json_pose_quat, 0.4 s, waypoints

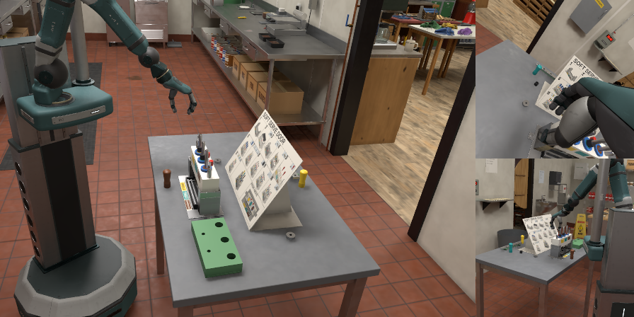R 364 361 1104, 1 3 -100, 68 73 2, 40, tips 15 20 125, 21 74 125, 4 74 125. Base. Camera 1513 -559 1714, -59 65 -49, 71 70 7
{"arm": {"position": [0.364, 0.361, 1.104], "rotation": [0.002, -0.368, -0.930, -0.014], "gripper": 0.040, "thumb": [0.015, 0.020, 0.125], "index": [0.021, 0.074, 0.125], "middle": [0.004, 0.074, 0.125]}, "base": [0.000, 0.000, 0.000]}

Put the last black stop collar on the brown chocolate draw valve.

{"arm": {"thumb": [0.015, 0.019, 0.125]}, "base": [0.000, 0.000, 0.221]}
